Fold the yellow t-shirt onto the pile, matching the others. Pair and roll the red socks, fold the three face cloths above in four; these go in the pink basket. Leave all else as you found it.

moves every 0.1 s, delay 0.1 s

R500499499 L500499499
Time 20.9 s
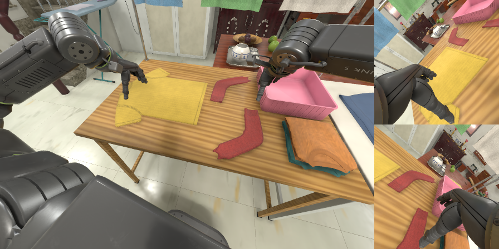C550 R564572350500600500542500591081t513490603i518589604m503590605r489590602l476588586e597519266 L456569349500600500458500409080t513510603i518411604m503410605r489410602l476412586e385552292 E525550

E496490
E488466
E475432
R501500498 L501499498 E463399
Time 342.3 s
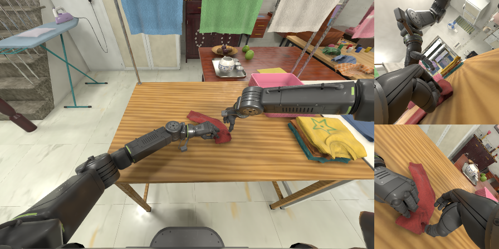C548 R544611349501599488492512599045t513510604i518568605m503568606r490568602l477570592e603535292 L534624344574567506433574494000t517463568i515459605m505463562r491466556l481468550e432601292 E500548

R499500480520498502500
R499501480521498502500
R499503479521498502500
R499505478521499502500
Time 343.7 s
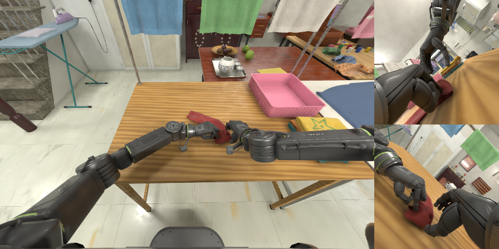C548 R544613338497595531490469595045t513510604i518568605m503568606r490568602l477570592e615550280 L534624344574567506433574494000t517463568i515459605m505463562r491466556l481468550e432601292 E500548

R496508499503499501500
R496511500504498501500
R495513500504498501500
R495514500505498501500
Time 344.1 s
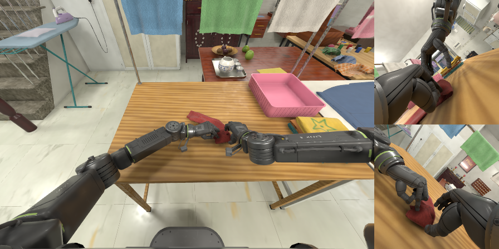C548 R543615339496594533489467594045t513510604i518568605m503568606r490568602l477570592e615552281 L534624344574567506433574494000t517463568i515459605m505463562r491466556l481468550e432601292 E500548

R495514500504498501500
R495514500504499500500
R496514501503499500500
R496514501503500500500
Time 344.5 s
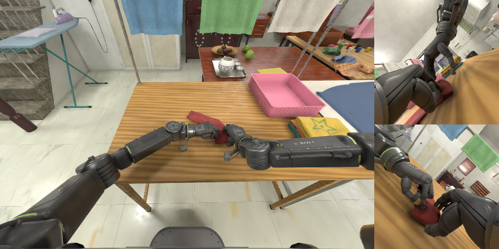C548 R542620339494593537487462592045t513510604i518568605m503568606r490568602l477570592e614556282 L534624344574567506433574494000t517463568i515459605m505463562r491466556l481468550e432601292 E500548

R497512501
R498510501502500500500
hold
hold
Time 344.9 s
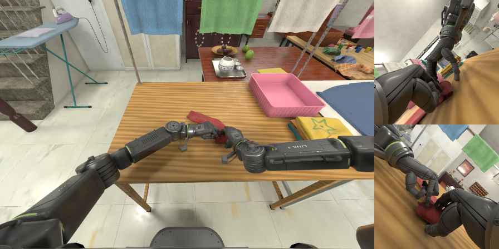C548 R541624340494592539487460591045t513510604i518568605m503568606r490568602l477570592e612559283 L534624344574567506433574494000t517463568i515459605m505463562r491466556l481468550e432601292 E500548

hold
R499500499
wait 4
Rt499500500
hold
R498500499
hold
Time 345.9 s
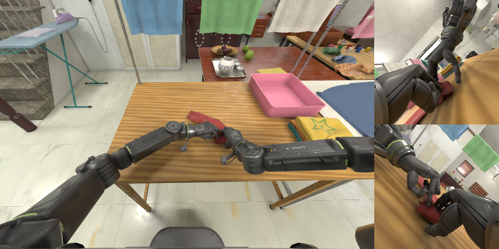C548 R541625340494591540487460591045t513511604i518568605m503568606r490568602l477570592e612559283 L534624344574567506433574494000t517463568i515459605m505463562r491466556l481468550e432601292 E500548

hold
hold
R500500500503500501500t501503500i500497500m500497499r500497500l500496500 L499499500
R500501501505499501500t501508500i500491500m500491499r500492500l500491500e500502500 L498498500
R500501502506499501500t501512500i500488500m500488500r500488500l500487500 L498497500501500500500
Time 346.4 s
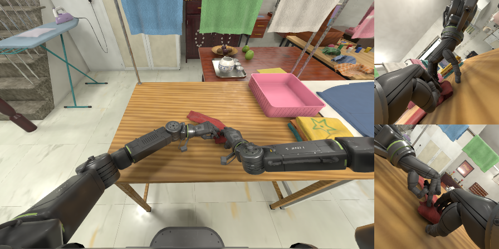C548 R541625340494591541487459590042t512512604i518567605m504567605r490567602l477568592e612560284 L534624344574567506433574494000t517463568i515459605m505463562r491466556l481468550e432601293 E500548

R499501502507499501500t500511500i500488500m500488500r500488500l500488500 L497496499
R499501501507499501500t500510500i500489500m500488500r500488500l500489500 L496495499
R499501501507499501500t500509500i500495500m500495500r500495500l500495500 L496495499500499501500
R499501501507499501500t500503500i500495500m500495500r500495500l500496500 L495494499
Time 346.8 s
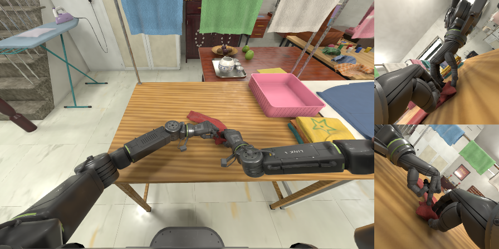C548 R541625341492588547487452587015t512525604i518552605m503552605r490552602l477553592e612561283 L533623344574567507433574494000t517463568i515459605m505463562r491466556l481468550e432601293 E500548

R499501501507499501500t500504500i500496500m500497500 L493494499500499502500
R499501501507499501500t501505498i500496499m500497499r500494500l500495500 L491493499500499502500
R499501500506499501500t502518494i499490497m500495498r500494500l500495500 L489493500500499502500
R499501500506499501500t503524489i499487495m500493497l500495500e501512495 L487492500500499502500
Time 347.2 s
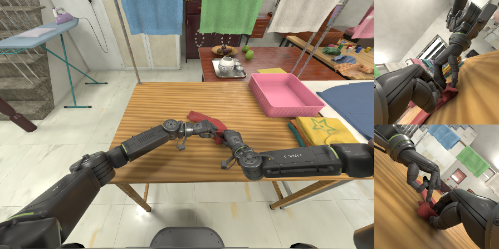C548 R541626342491584553486446583005t513531604i518548605m503549605r490547603l476549592e612564283 L531622344573568508432573493000t517463568i515459605m505463562r491466556l481468550e429599293 E500548

R499501500506499501500t502518492i499490496 L485492501500499502500
R499501500507499501500t502514494i499491496m500496498r500498500 L483491500500499503500
R499501500507500501500t501511496i499492497m500497499 L481490501
R499501500507500501500t501508497i500493498l501499500 L480489501500499503500
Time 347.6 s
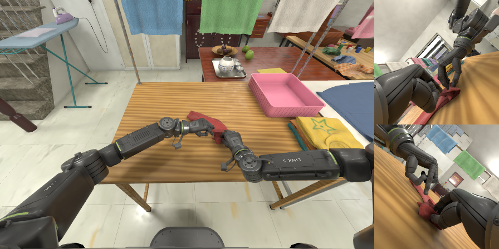C548 R541626342489580559486440579000t513535603i517548605m503547604r490544603l476545592e612567282 L527620345571570509430571493000t517463568i515459605m505463562r491466556l481468550e425597293 E500548

R499501500506500501500t501506498i500494498m501498500 L479490501
Rt501504499i500495499r500499499 L484492500500499502500
Rt500502500i500496499
Rt500501500i500497499m500499500
